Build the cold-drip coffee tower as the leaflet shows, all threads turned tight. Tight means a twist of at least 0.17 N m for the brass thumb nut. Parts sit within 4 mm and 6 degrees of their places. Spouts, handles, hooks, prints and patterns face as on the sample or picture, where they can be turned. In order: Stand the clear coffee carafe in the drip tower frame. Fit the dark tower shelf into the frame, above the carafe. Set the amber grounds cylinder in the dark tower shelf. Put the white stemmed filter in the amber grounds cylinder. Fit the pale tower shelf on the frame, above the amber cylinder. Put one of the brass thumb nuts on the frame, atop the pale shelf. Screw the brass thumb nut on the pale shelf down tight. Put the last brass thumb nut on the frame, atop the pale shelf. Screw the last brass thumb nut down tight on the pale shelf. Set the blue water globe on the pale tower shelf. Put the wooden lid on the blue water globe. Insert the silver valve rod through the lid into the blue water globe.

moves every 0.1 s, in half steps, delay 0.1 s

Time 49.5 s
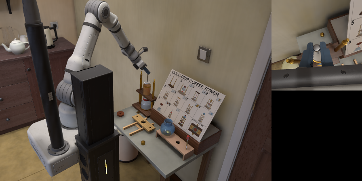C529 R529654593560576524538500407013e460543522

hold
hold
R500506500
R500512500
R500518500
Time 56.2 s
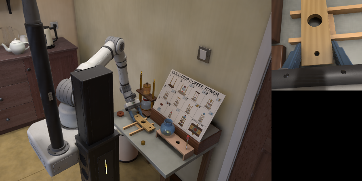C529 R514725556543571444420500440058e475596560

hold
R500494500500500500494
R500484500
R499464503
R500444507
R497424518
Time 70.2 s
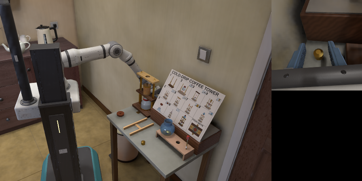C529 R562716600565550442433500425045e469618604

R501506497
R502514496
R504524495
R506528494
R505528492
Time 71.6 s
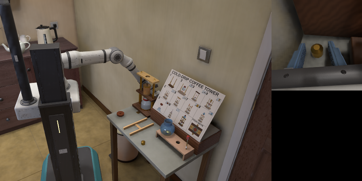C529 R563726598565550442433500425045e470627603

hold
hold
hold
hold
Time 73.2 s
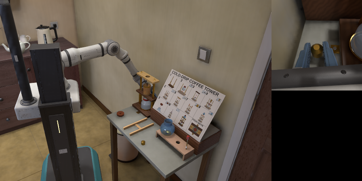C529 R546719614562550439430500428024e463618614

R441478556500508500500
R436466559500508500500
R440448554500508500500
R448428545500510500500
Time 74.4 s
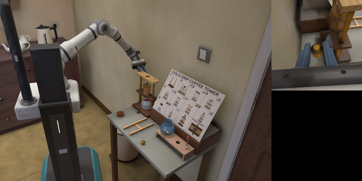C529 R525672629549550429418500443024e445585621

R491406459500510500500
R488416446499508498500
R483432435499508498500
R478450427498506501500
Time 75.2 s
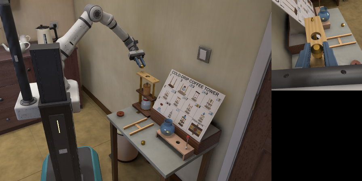C529 R518648606543550425413500450024e438560604

R498518497
hold
R500502500
hold
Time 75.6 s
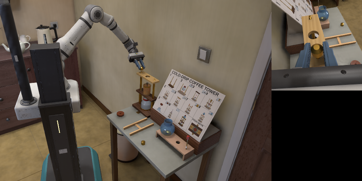C529 R518651605543550425413500450024e439561604

hold
R500500500
R500504500
R500508500
R501510502
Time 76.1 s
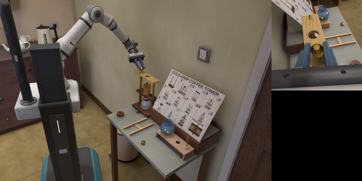C529 R518652605543550425413500450024e439561604

R498510501
R498508501
R500508500
R500510500
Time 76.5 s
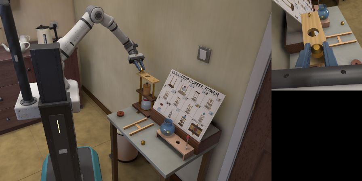C529 R518654605543550425413500450024e440562605

R500510500
R500508500
R500506500
hold
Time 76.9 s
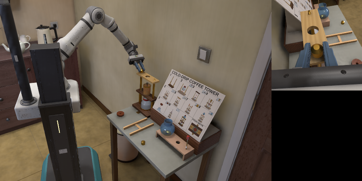C529 R518656605543550425413500450024e440563606

hold
R500502500500500500512
hold
hold
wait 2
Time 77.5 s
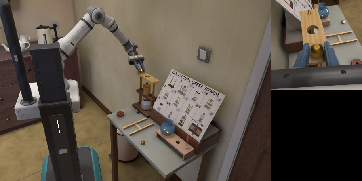C529 R518656605543550425413500450032e440563606

R500498500
R500498500506494501500
R501498502514484508500
R500498500521474515500
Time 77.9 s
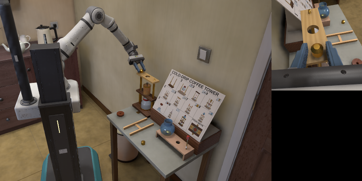C529 R518656605545552428415501448036e439560604

R501500502524464520500
R501502502528458525500
R499502503532450532500
R499502503531448537500
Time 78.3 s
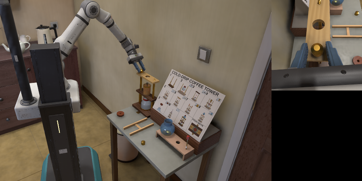C529 R518656606551569449429499429036e434552596

R498502504525452536500
R499502506521456537500
R500502504516456537500
R499502503513456536500
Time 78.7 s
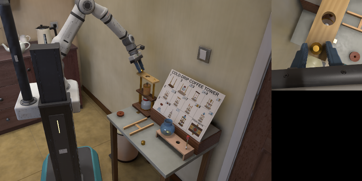C529 R518657606540590484463499407036e431544582

R497504502509456537500
R497504502507456538500
R497504502504458537500
R497502502503464531500
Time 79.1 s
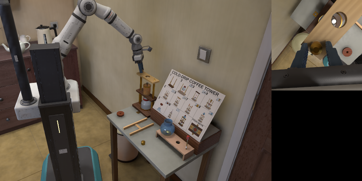C529 R518657606519598497490499401036e436546579

R497502502502472525500
R497500499500484514500
R498502501499494506500
R498500501
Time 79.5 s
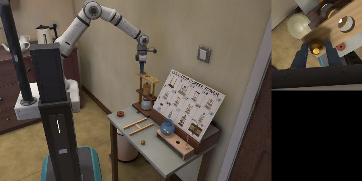C529 R517658606501600500511500401036e442551579

hold
R500500500500500500481
hold
hold
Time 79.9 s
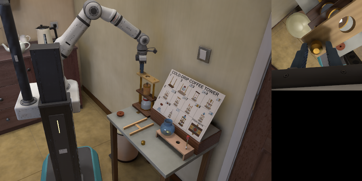C529 R517658606501600500511500401033e442551579

hold
R500500500500504500500
R502500499500524500500
R502500499500550500490
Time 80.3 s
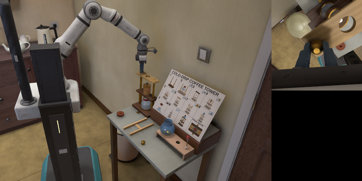C529 R517658606501600500510500401024e442551579

R502500499500580500500
R502500499500600500500
R502500499500608500500
R502500499500612500500
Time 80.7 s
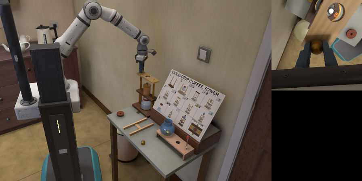C529 R517658606501600500457500410024e442551579

R502500499500612500500
R502500499500612500500
R502500499500612500500
R502500499500612500500
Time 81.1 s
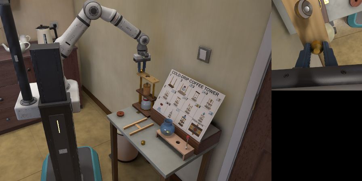C529 R517658606501600500402501480024e442551579

R502500499500612500500
R502500499500612500500
R502500499500612500500
R502500499500612500500
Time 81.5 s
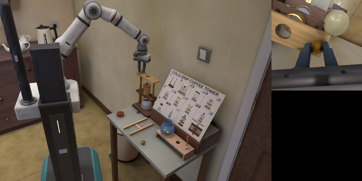C529 R517658606501600500414501551024e442551579

R502500499500612500500
R502500499500612500500
R502500499500612500500
R502500499500612500500
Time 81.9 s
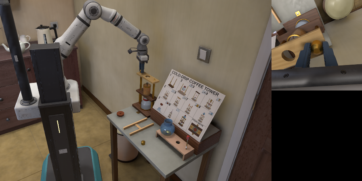C529 R517658606501600500479501598024e442551579

R502500499500612500500
R502500499500612500500
R502500499500612500500
R502500499500612500500
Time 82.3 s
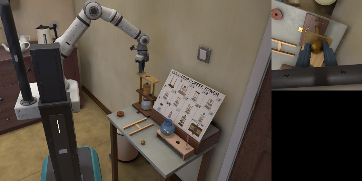C529 R517658606500600500558500581024e442551579

R502500499500612500500
R502500499500612500500
R502500499500612500500
R502500499500612500500
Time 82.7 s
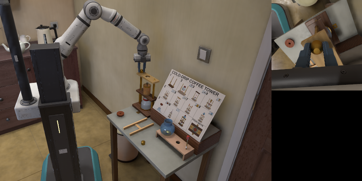C529 R517658606500600500599500512024e442551579

R502500499500612500500
R502500499500608500500
R502500499500590500500
R502500499500566500500
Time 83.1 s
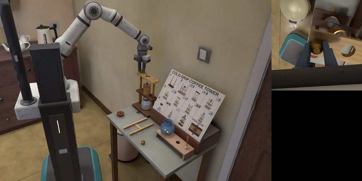C529 R517658606500600500576500435024e442551579

R502500499500536500500
hold
R502500499500502500500
hold
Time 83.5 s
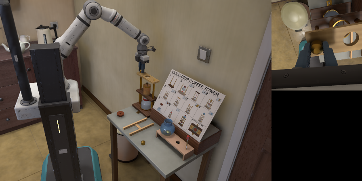C529 R517658606500600500553500415024e442551579

R502500499500500500510
R502500499500500500509
hold
hold
R500500500500496500500
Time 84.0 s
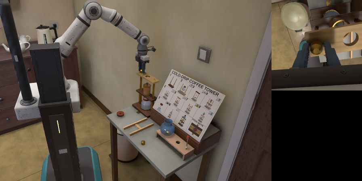C529 R517658606501600500552500415033e442551579

R498500501500474500500
R500500500500448500500
R500500500500420500500
R500500500500400500500
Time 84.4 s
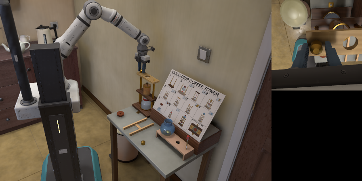C529 R517658606500600500573500432033e442551579

R500500500500390500500
R500500500500388500500
R500500500500388500500
R498500501500390500500
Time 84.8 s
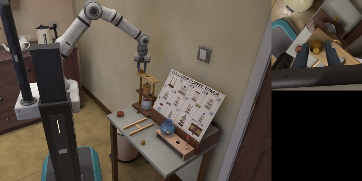C529 R517658606501600500600499496033e442551579

R498498501500390500500
R500498500500388500500
R499500498500388500500
R500500500500390500500
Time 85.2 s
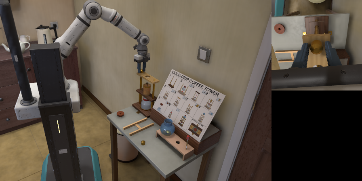C529 R517658606501600500562500578033e442551579

R500500500500390500500
R500500500500388500500
R500500500500388500500
R500498500500390500500
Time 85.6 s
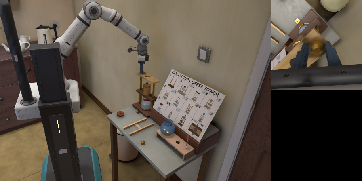C529 R517658606501600500484500599033e442551579

R500500500500390500500
R500500500500388500500
R500500500500388500500
R500500500500388500500
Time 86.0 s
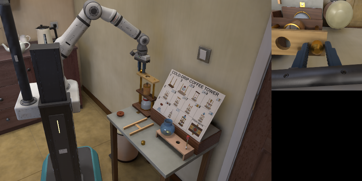C529 R517658606501600500423501563033e442551579

R500500500500390500500
R500500500499390498500
R500500500499388498500
R500498500500388500500
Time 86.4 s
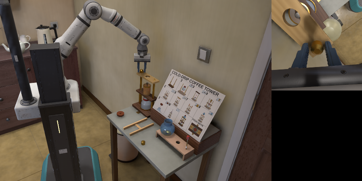C529 R517658606501600500401501486033e442551579

R500498500500390500500
R500500500500390500500
R500500500500388500500
R500500500500392500500
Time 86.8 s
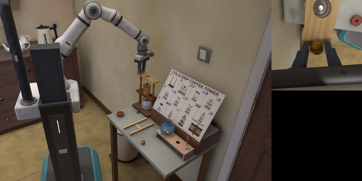C529 R517658606501600500453500412033e442551579

R500500500500410500500
R500500500500432500500
R500500500500462500500
hold
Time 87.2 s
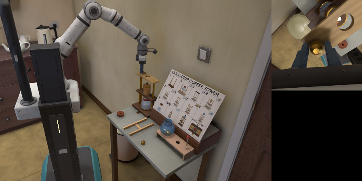C529 R517658606501600500508500400033e442551579

R500500500500498500500
hold
hold
R500500500500500500483
hold
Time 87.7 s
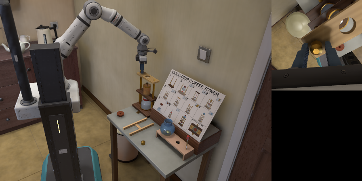C529 R517658606501600500514500401033e442551579

hold
hold
R499500498500506500500
R499500498500526500492
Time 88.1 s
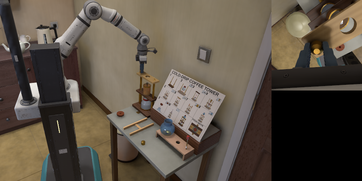C529 R517658606501600500512500401024e442551579

R499500498500552500500
R499500498500580500500
R499500498500602500500
R499500498500610500500
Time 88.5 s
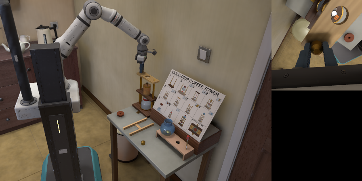C529 R517658606501600500468500405024e442551579

R500500500500610500500
R500500500500612500500
R500500500500612500500
R500500500500610500500
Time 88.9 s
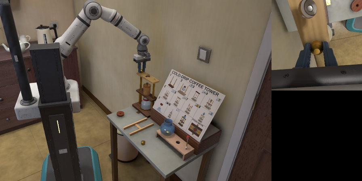C529 R517658606501600500408501460024e442551579

R500500500500610500500
R500500500500612500500
R500500500500612500500
R502500499500612500500
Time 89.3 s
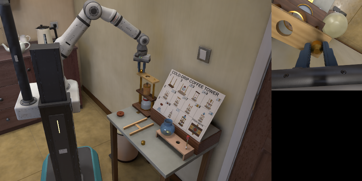C529 R517658606501600500409501541024e442551579

R502500499500610500500
R502500499500610500500
R502500499500612500500
R502500499500612500500
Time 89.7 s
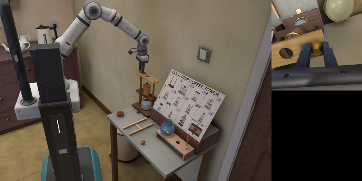C529 R517658606501600500468501595024e442551579

R502500499500612500500
R502500499500612500500
R503500498500610500500
R503500498500610500500
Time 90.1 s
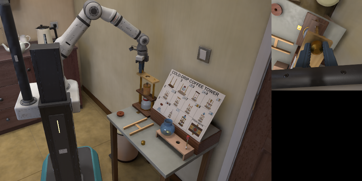C529 R517659606501600500549500587024e442551579

R503500498500612500500
R502500496500612500500
R502500496500612500500
R501500497500612500500
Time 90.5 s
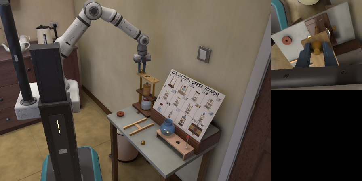C529 R517659607501600500597500523024e442551579

R501500497500610500500
R501500497500610500500
R501500497500608500500
R501500497500592500500
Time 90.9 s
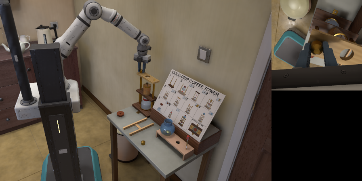C529 R517659607500600500583500444024e442551579

R501500497500570500500
R501500497500538500500
hold
R501500497500502500500
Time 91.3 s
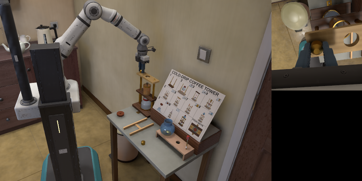C529 R517659607501600500553500415024e442551579

hold
hold
R501500497500498500510
R499500498500498500509
hold
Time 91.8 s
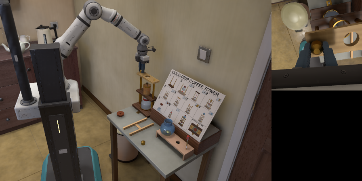C529 R517659607501600500552500415024e442551579

hold
R500498500500496500500
R500498500500474500500
R500500500500448500500
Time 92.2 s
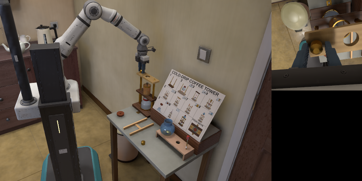C529 R517659606501600500553500415033e442551579

R500500500500420500500
R500500500500398500500
R500500500500390500500
R500500500500390500500
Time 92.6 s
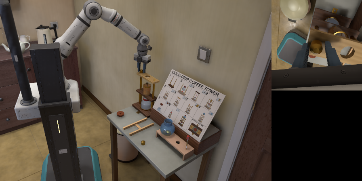C529 R517659606500600500590499456033e442551579

R500500500500390500500
R500500500500388500500
R500500500500388500500
R500500500500390500500
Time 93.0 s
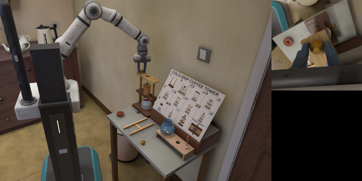C529 R517659606501600500593500537033e442551579

R500500500500390500500
R500498500500388500500
R500498500500388500500
R500500500500390500500
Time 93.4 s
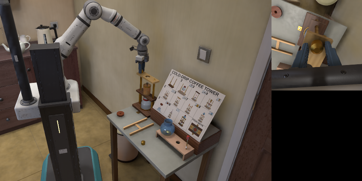C529 R517659606501600500536500593033e442551579

R500500500500390500500
R500500500500388500500
R500500500500388500500
R500500500500388500500
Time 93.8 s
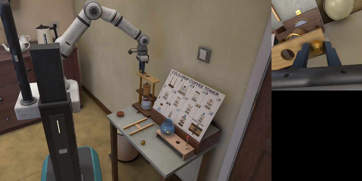C529 R517659606501600500455500589033e442551579

R500500500500390500500
R500500500500390500500
R500500500500388500500
R500500500499388498500
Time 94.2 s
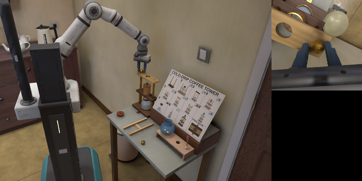C529 R517659606500600500401500517033e442551579

R500500500499390498500
R498498501500390500500
R500500500500388500500
R500500500500388500500
